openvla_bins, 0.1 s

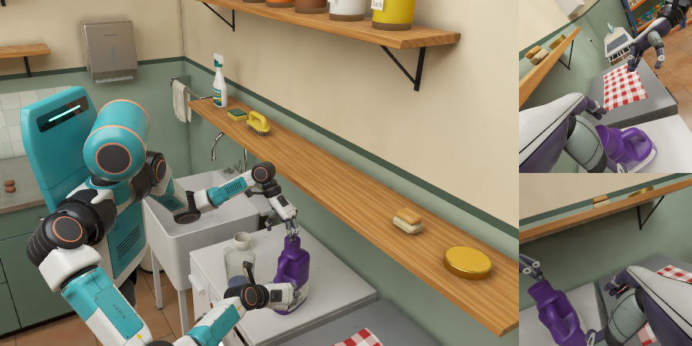R 67 351 1397, 5 15 99, 100 3 -6, 70, tips 15 5 122, 21 90 123, 4 90 123, -12 91 120, -28 90 104. L 74 209 1574, -6 89 44, -77 -33 55, 85, tips 15 2 122, 24 -97 121, 6 -97 123, -8 -31 78, -18 -32 70. Camera 1202, 0 -90 -44

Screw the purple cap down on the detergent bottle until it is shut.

128 128 128 128 128 128 193 128 128 128 128 128 128 128 128 128 128 128 128 128 128 128 116 128 121 128 128 128 232 128 128 128 128 128 128 128 128 128 128 128 128 128 128 128
